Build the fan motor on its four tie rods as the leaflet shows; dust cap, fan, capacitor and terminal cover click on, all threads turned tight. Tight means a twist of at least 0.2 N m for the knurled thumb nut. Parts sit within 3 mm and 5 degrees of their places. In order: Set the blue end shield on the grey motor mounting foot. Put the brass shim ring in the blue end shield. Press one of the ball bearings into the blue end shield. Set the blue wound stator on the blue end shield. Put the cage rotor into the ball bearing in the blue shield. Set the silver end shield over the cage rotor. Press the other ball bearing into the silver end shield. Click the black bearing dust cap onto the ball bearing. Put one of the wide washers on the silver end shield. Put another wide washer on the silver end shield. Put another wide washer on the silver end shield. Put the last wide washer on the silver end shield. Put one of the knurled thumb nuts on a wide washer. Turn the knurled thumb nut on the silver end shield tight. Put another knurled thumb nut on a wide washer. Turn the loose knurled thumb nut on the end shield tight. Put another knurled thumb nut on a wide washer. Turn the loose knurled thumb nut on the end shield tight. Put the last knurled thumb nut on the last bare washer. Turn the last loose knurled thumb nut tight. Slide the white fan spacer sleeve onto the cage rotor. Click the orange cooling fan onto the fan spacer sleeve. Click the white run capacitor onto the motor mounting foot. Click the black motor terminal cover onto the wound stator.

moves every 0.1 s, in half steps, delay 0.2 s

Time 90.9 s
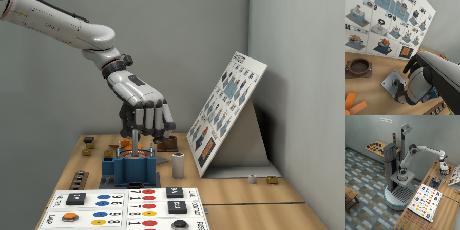C511 R482585596501600500585500447024t523535654i524598656m509562606r486557594l469555585e379493540

R500510500
R499506497
hold
hold
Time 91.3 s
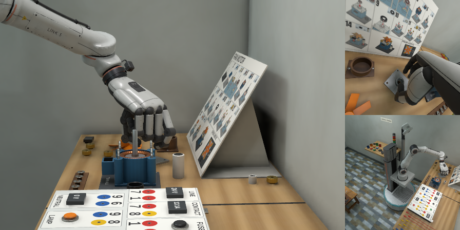C511 R483589597501600501584499446024t523535654i524598656m509562606r486557594l469556585e381493542

hold
R498498499
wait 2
R498508499
R498520499501502503500
R498524499
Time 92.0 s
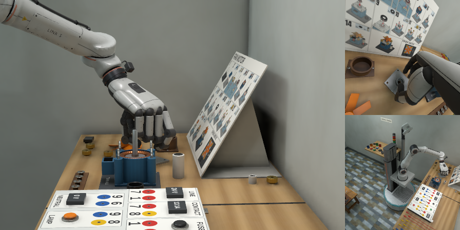C511 R483589597501600501584499446024t523535654i524598656m509562606r486557594l469556585e381493542

R499518497
R498508499
R498502499
hold
